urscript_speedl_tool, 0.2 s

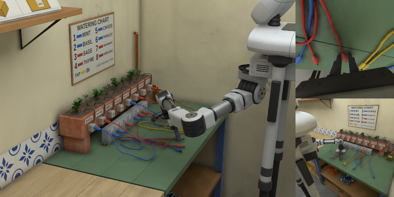R 161 912 2059, 35 94 2, -11 2 99, 21. Base. Camera 928, 0 33 95, 100 -1 0

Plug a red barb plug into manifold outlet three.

speedl(in_tool([0.000, 0.000, 0.000, 0.00, 0.00, 0.00]), a=5)
rq_move(255)
set_base([0.000, 0.000, 0.00])
